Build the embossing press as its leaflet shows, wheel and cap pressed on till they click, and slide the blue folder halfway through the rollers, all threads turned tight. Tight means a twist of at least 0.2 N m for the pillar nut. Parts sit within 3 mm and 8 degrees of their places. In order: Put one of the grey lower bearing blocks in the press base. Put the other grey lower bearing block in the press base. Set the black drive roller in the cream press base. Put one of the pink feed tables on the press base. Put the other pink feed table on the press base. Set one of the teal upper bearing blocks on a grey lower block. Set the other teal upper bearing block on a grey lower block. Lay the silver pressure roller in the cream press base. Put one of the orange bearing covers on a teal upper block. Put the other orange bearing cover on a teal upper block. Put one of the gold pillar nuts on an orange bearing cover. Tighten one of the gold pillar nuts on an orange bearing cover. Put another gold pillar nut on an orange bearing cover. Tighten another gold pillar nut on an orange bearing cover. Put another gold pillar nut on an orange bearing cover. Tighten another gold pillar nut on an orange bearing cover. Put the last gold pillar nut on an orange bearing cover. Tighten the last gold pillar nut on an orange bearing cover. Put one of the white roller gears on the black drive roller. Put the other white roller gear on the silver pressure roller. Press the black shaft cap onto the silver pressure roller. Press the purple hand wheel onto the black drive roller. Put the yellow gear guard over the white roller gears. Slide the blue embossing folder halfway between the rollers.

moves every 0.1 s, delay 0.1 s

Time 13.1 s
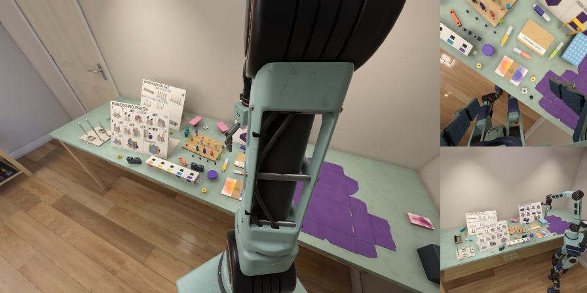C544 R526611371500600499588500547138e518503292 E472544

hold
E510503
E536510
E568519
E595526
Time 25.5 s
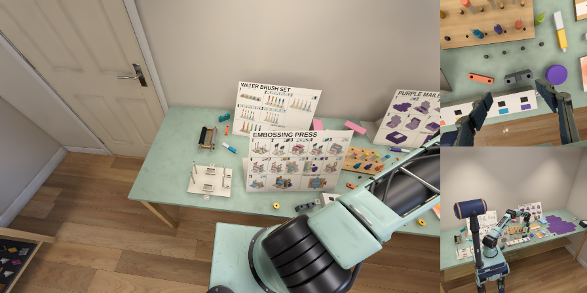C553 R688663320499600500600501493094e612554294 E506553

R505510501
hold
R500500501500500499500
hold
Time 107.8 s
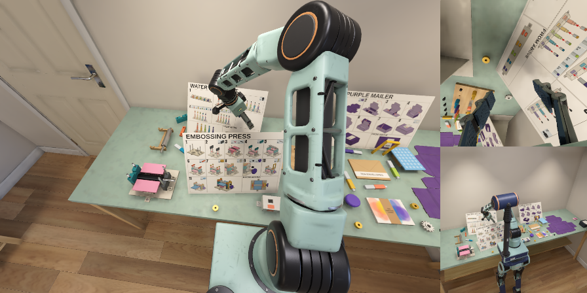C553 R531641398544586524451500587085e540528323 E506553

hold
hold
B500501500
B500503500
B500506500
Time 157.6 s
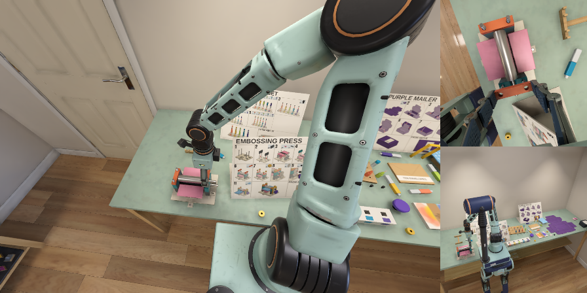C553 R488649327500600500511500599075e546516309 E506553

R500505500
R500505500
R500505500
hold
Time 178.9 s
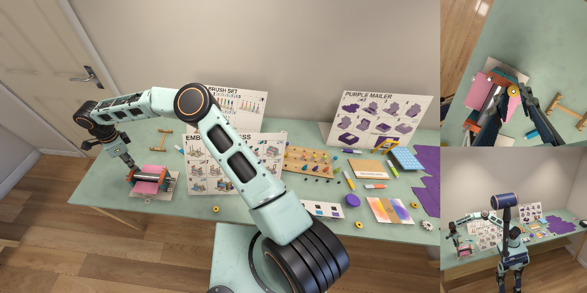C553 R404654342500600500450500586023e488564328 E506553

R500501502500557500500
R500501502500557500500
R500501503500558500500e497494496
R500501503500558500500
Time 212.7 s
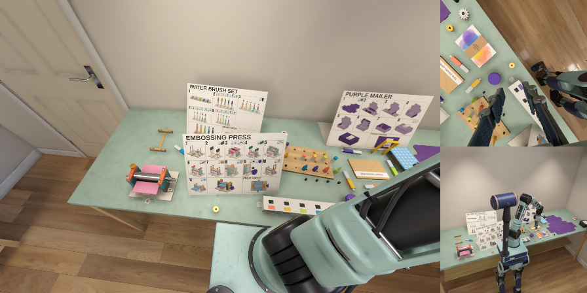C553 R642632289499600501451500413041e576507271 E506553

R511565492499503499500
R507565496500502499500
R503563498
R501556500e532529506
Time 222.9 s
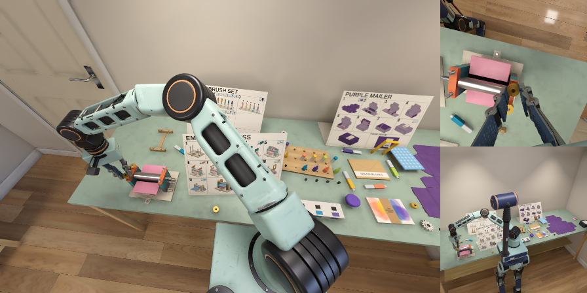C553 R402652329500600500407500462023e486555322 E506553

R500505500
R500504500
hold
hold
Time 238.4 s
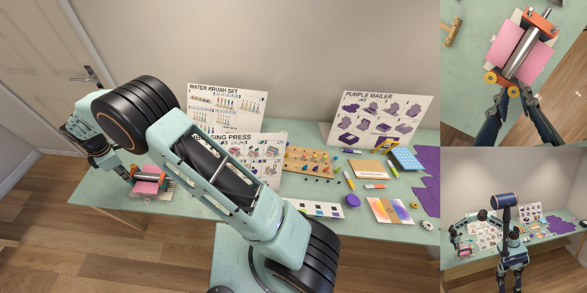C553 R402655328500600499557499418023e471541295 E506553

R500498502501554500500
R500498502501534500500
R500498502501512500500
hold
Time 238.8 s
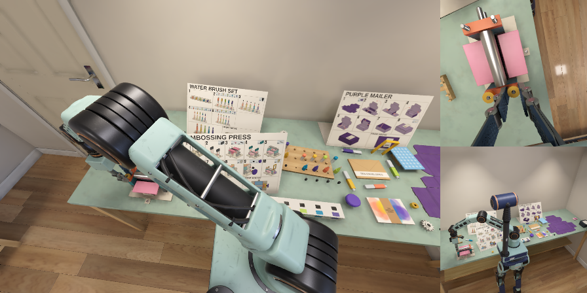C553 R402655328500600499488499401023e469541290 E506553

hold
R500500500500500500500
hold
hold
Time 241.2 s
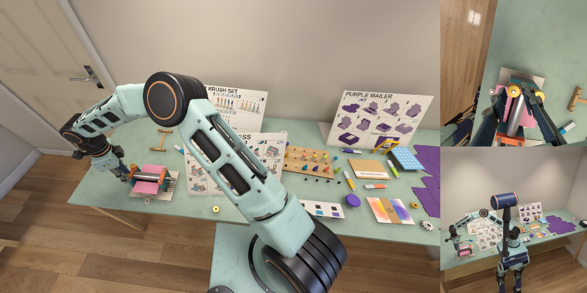C553 R402654328500600500450500587032e481548314 E506553

R500501500500442500500e506512513
R500500500500442500500
R500500500501441500500
R500500499501442500500
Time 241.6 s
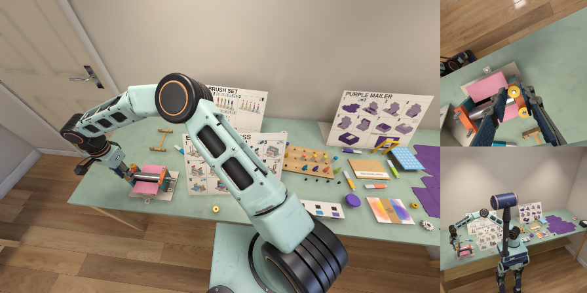C553 R402654328500600500401500516032e484553319 E506553

R500500499500443500500
R500500500500442500500
R500500500500445500500e504512509
R500501499500467500500
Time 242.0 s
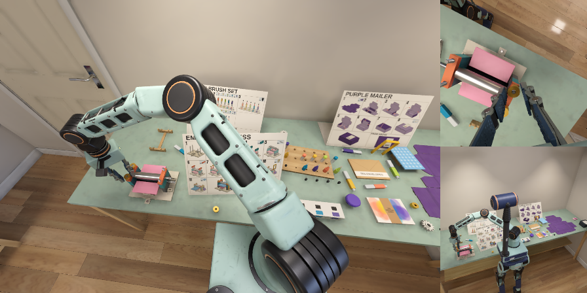C553 R402654328500600500424500435032e486556322 E506553

R500500500500488500500
hold
R500500500
R500501500500505500481
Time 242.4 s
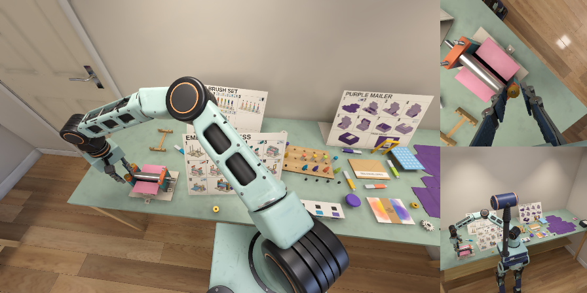C553 R402654328500600500439500421032e487558324 E506553

R500500500500525500500
R500500500500547500500
R500500500500556500500
R500500500500558500500
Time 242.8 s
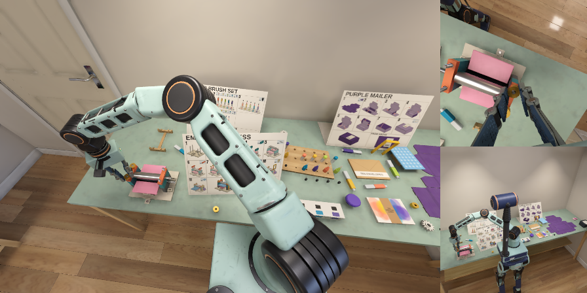C553 R402654328500600500409500458024e486556322 E506553

R500499500500558500500e496492493
R500499500500558500500
R500499500500559500500
R501499501500558500500
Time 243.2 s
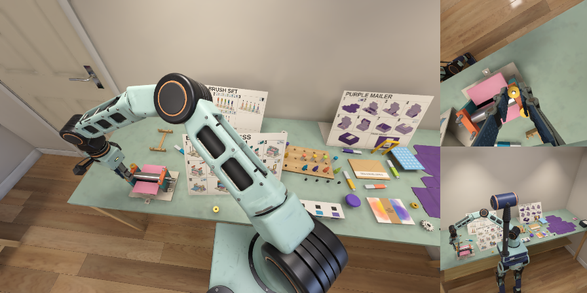C553 R402655328500600500410500543023e484552318 E506553

R501499501500559500500
R501499500500558500500
R501499500500558500500
R501499500500557500500
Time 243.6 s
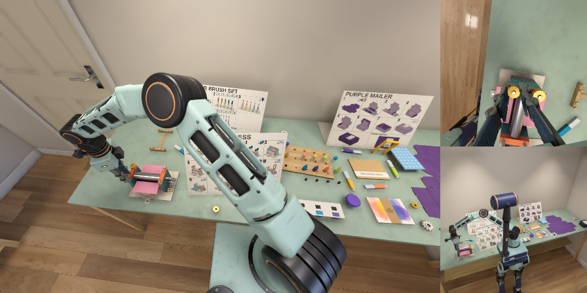C553 R402655328500600500478500597023e481548313 E506553

R501499500500558500500e495494490
R501499500500559500500
R501499500500558500500
R501499500500558500500
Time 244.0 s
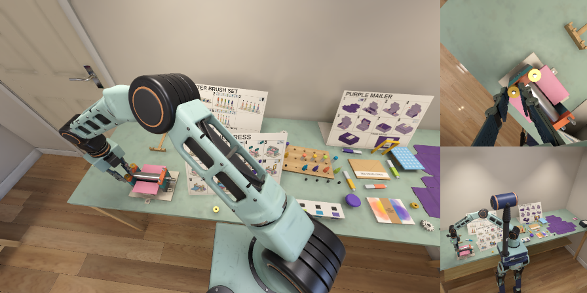C553 R402655328500600500561500579023e478545308 E506553

R501499500500558500500
R501498500500557500500
R500498500500558500500
R500498500500559500500
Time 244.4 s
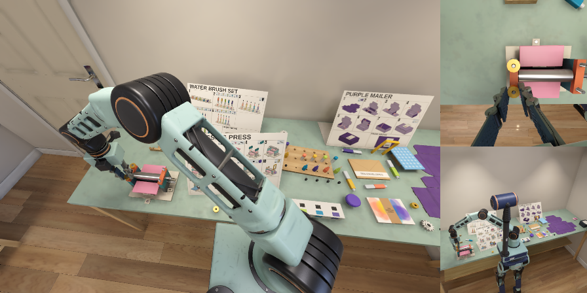C553 R402655328500600500600500504023e475543302 E506553

R500498500500559500500
R500498500500559500500
R500498500501558500500e494497488
R499498500501558500500
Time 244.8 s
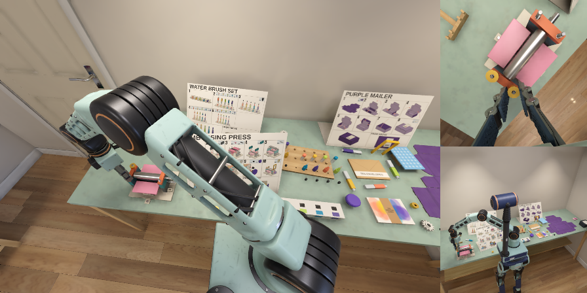C553 R403655328500600499557499418023e471542295 E506553

R499498501500558501500
R499498501501554501500
R499498501501534500500
hold
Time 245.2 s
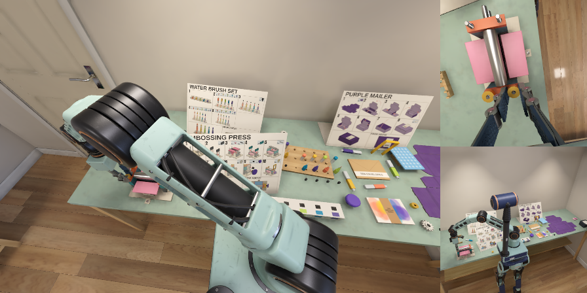C553 R403655328500600499490499400023e469541291 E506553

R499497501501501500500
hold
R499497501501496500510
R499498501501475500509
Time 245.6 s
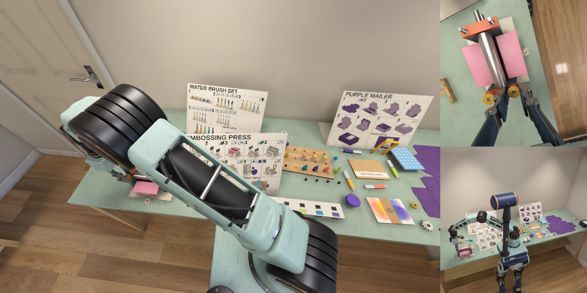C553 R403655328500600499487499401023e468542290 E506553

R500499501500453500500
R501501500500443500500
R501501500500442500500
R500501499500442500500
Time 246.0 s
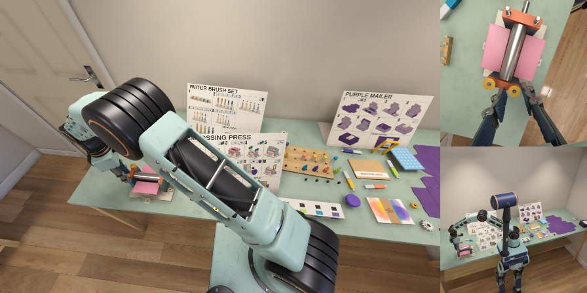C553 R402655328500600500562500421032e471541295 E506553

R500501500500441499500
R500500500500441499500
R500500500500443500500
R501501500500443500500
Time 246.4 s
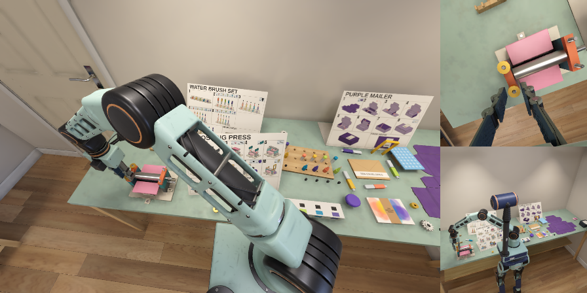C553 R402655328500600500599500488032e473542299 E506553

R501501500500442500500e509505517
R500500499500442500500
R500500500500442500500
R500500499500442499500
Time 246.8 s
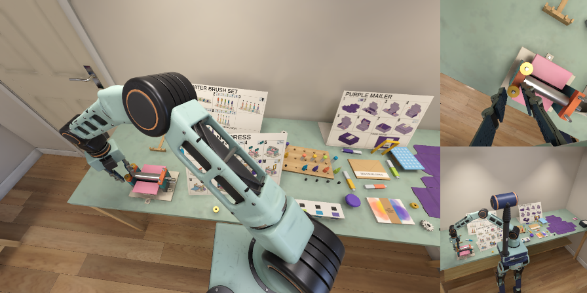C553 R402655328500600500572500569032e477544306 E506553

R500501500500442499500
R500501500500442500500
R500500500500442500500
R501500499500442499500
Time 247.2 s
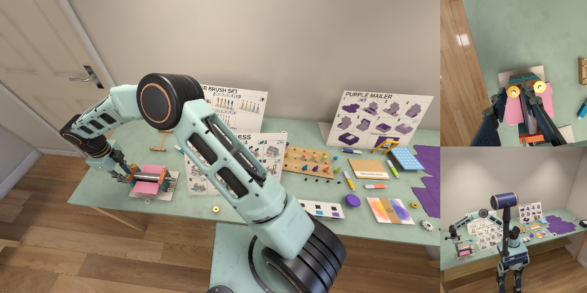C553 R402655328500600500492500600032e480547311 E506553

R500501500500442500500
R500500500500442500500e507511514
R500500500500442500500
R500500500500443500500
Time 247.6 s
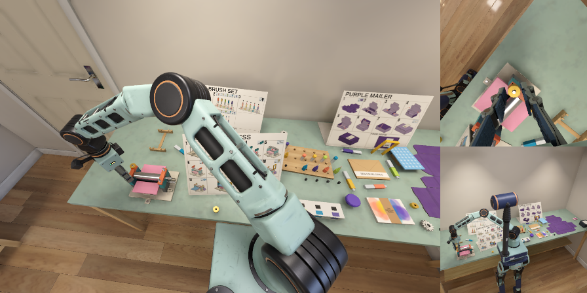C553 R402655328500600500412500548032e483552318 E506553

R500501499500442500500
R500500499500441500500
R500501500500442499500
R500500500500442500500
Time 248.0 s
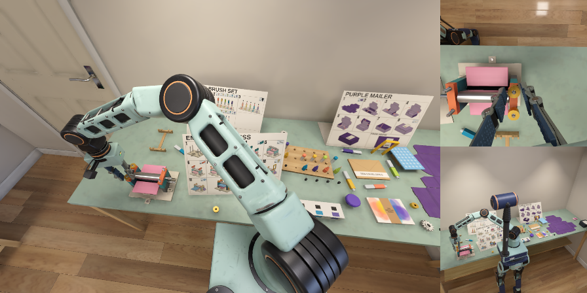C553 R402655328500600500404500472032e485555321 E506553

R500500500500446500500e505511509
R500500500500466500500
hold
hold
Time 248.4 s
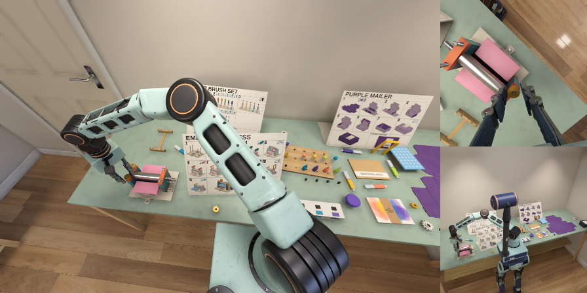C553 R402655328500600500439500421032e486559324 E506553

hold
R500500500500521500481
R500500500500541500500
R500499500500548500500
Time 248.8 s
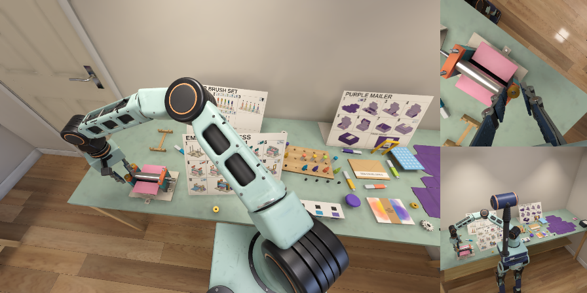C553 R402655328500600500423500436030e486558323 E506553

R500500500500548500500
R500500500500548500500
R500499501500549500500e497493494
R500499501500549500500
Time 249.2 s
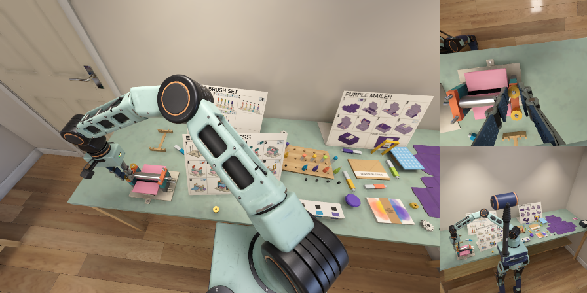C553 R402655328500600500400500504023e484554320 E506553

R501499501500549500500
R501499501500548500500
R501499501500549500500
R501499500500549500500
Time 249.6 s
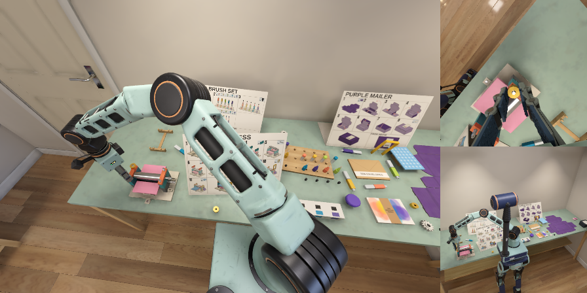C553 R402655328500600499430500571023e483551317 E506553

R501499500500547499500e496495492
R501499500500540499500
R502499500500532499500
R502499500500528499500
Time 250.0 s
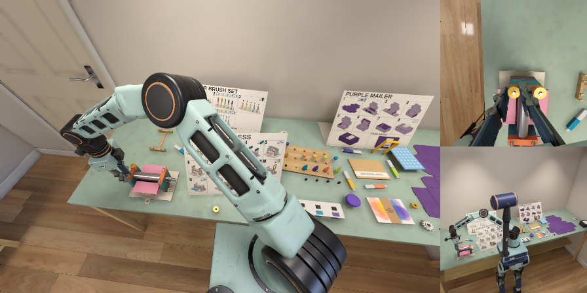C553 R402655328500600500487500599023e481548313 E506553

R502499500500527500500
R502499500500527500500
R501499500500527499500
R501498500500527499500
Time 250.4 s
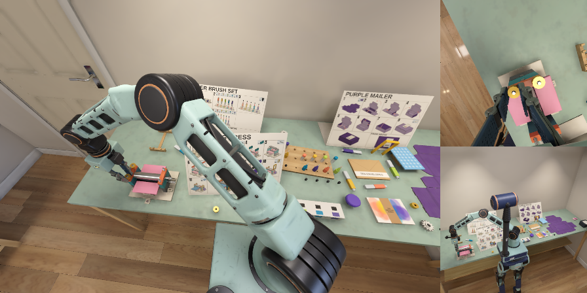C553 R402655328499600500528500596023e480546310 E506553

R501498500500527500500
R501498500500527500500
R501498500500527500500
R501498500500526500500
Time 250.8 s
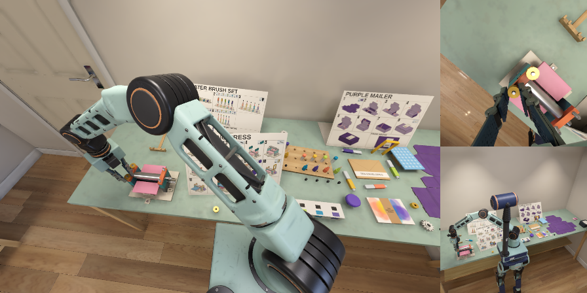C553 R402655328500600500565500576023e478545308 E506553

R501498500500527500500
R501498499500527500500
R501498499500526500500
R501498499500527500500
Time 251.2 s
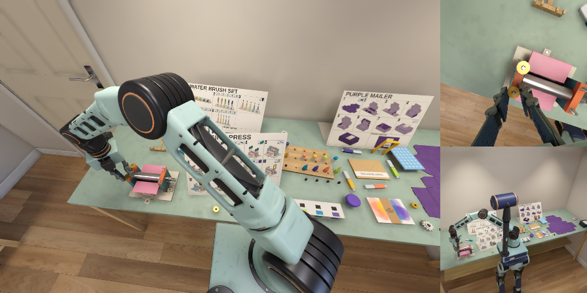C553 R402655328500600500590500544023e476543305 E506553

R501498499500527500500e499498497
R501498500500527500500
R501498500500527500500
R500498499500527500500
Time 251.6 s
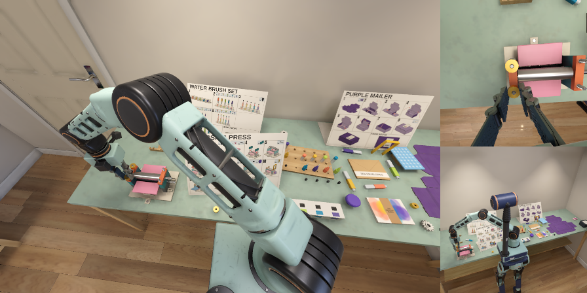C553 R402655328500600500600500498023e475543302 E506553

R500498499500527500500
R500498500500527500500
R500498500500526500500
R500498500500527501500
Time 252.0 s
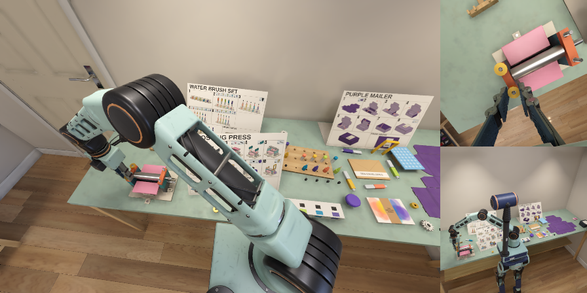C553 R402655328500600500593500463023e474542300 E506553

R500497500500527501500
R500497500500527500500
R499497500500527500500
R500500500500497500500
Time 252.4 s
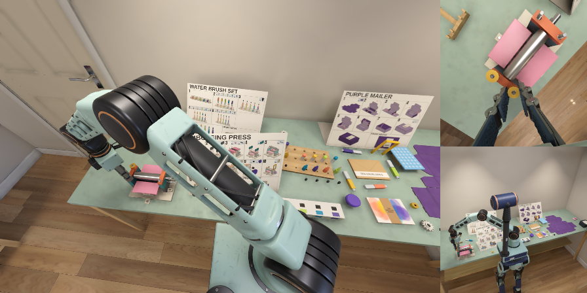C553 R403655328501600500571499430023e472542297 E506553

hold
hold
R501500500500498500500
hold
R501500500500499500511
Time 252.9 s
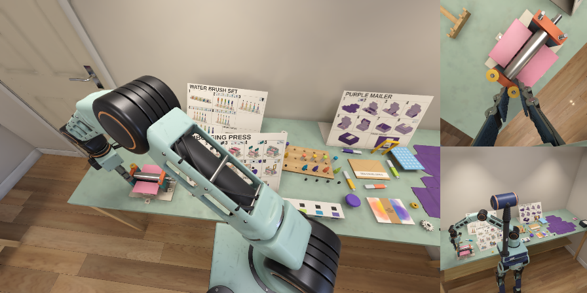C553 R402655328500600500576500434023e472542297 E506553

hold
R500500500
R500500500500499500500
hold
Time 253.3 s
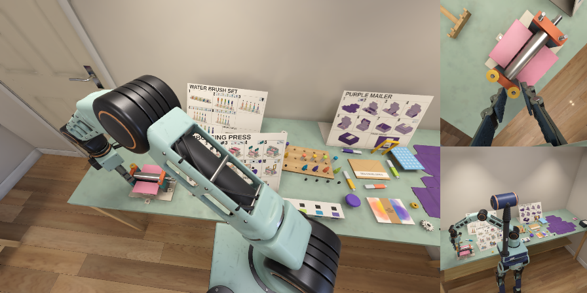C553 R403655328500600500576500435034e472542297 E506553

hold
R500490499
R502480499500498500500
R515475496500490500500
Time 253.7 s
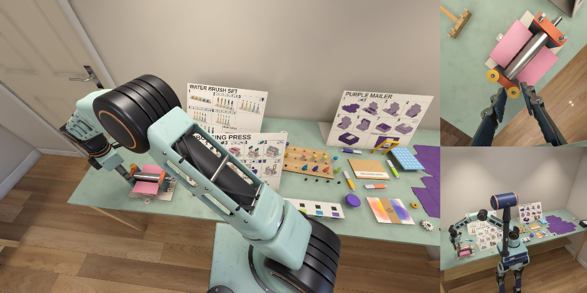C553 R403652328500600500577500436034e474539296 E506553

R531477494500481500500
R541484492500475500500
R545492491500471499500
R547498490500469499500
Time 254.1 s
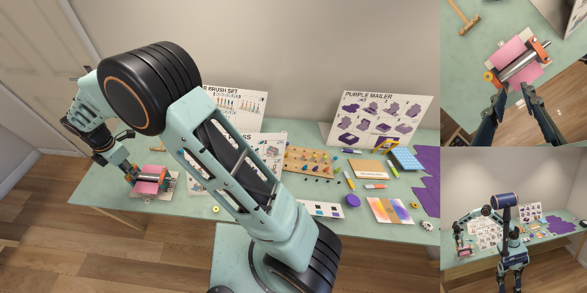C553 R417644325499600500593501462034e486525295 E506553

R547500490499469499500
R548501490499470499500
R547503490499470499500
R546506490500470499500
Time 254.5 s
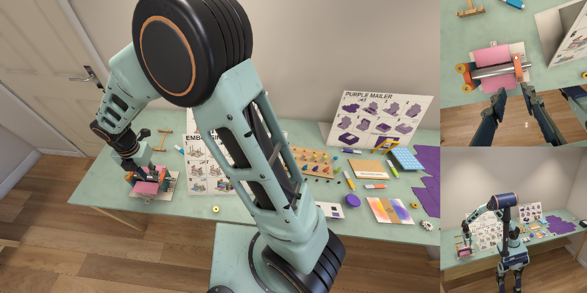C553 R435644322499600500600501503034e497517295 E506553

R546511491500470499500
R541520492500473499500
R534528493499478499500
R519527496499487499500
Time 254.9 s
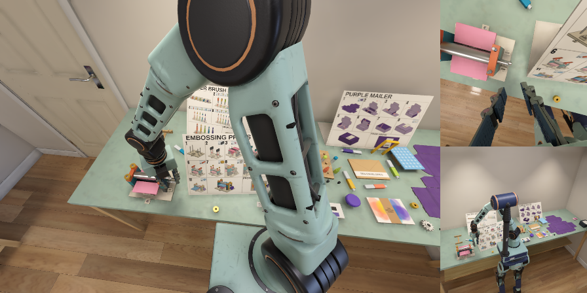C553 R454649318499600501589500546034e507512295 E506553

R508521499500495499500
R502512499
hold
hold
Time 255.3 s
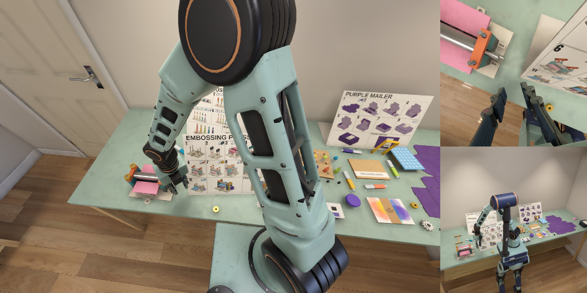C553 R460659317500600500583500556034e506515299 E506553

hold
hold
B499497500
B497491500
B495484500
